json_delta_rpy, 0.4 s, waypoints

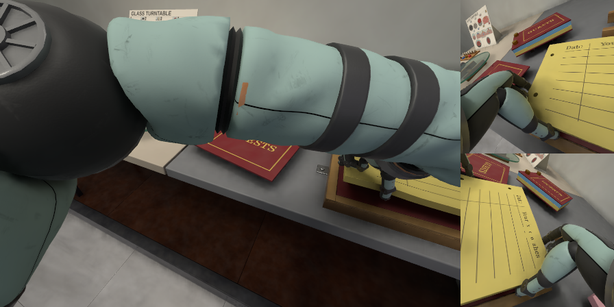R 614 -382 62, -14 27 -95, 89 45 0, 51, tips 8 -5 104, 12 80 105, 5 37 55. L 561 -179 61, 14 -28 -95, -88 -47 0, 49, tips 10 2 104, 10 -82 105, 6 -37 53. Base. Head 6 16. Camera 295 7 314, 77 10 -62, 10 -99 -4

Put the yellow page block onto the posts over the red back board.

{"right": {"position": {"x": -0.8, "y": 2.4, "z": -2.5}, "rotation": {"roll": 0.1, "pitch": 0.2, "yaw": -0.1}, "grip": 0.45, "thumb": {"thumb_x": 6.9, "thumb_y": 11.1, "thumb_z": 2.0}, "index": {"index_x": 0.5, "index_y": -6.9, "index_z": 1.0}, "middle": {"middle_x": 0.0, "middle_y": 0.0, "middle_z": -1.4}}, "left": {"position": {"x": 0.2, "y": -2.2, "z": -2.5}, "rotation": {"roll": -0.1, "pitch": 0.2, "yaw": -0.1}, "grip": 0.43, "thumb": {"thumb_x": 5.0, "thumb_y": -7.4, "thumb_z": 1.1}, "index": {"index_x": 3.2, "index_y": 9.5, "index_z": 1.8}, "middle": {"middle_x": 0.0, "middle_y": 0.0, "middle_z": -0.1}}, "head": {"pan": 0.1, "tilt": 0.2}}
